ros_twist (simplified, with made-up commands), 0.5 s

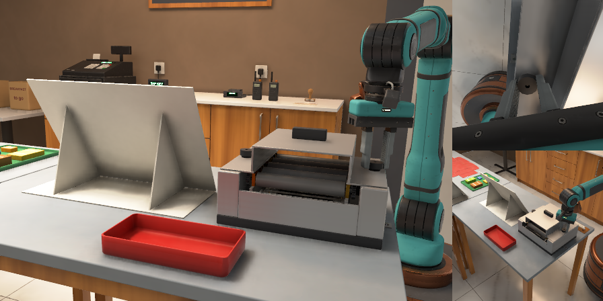R 691 147 110, 0 0 -100, 77 -63 0, 28. Camera 1440 533 296, -66 -73 -21, -75 67 3

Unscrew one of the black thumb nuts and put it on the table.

twist: {linear: {x: 0.000, y: -0.001, z: 0.000}, angular: {x: 0.00, y: 0.00, z: 2.00}}
gripper: {position: 0.000}
